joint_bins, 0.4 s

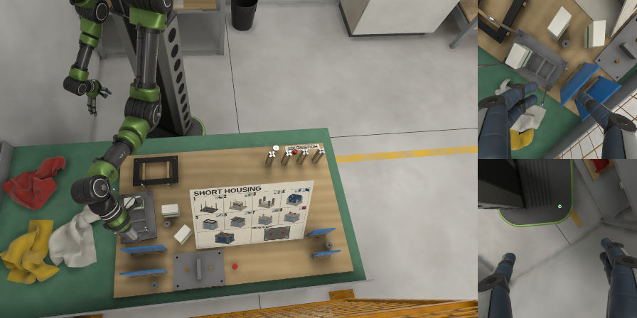R joints 1 -28 84 0 -95 -1, 128 -222 677, 0 0 -100, 100 0 0, 126, tips 0 -75 146, 12 74 147, -12 74 147. L joints 11 31 83 -32 -89 -135, 645 395 1049, -4 2 -100, 44 90 0, 60, tips 0 39 146, 12 -38 146, -12 -38 146. Torso joints 731. Base. Camera 717 747 2075, -40 -12 -91, -41 91 7

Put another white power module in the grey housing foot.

128 128 128 128 128 128 255 128 128 128 128 128 128 128 128 128 149 123 120 108 139 123 121 128 128 128 128 128 128 128 128 128 128 128 128 128
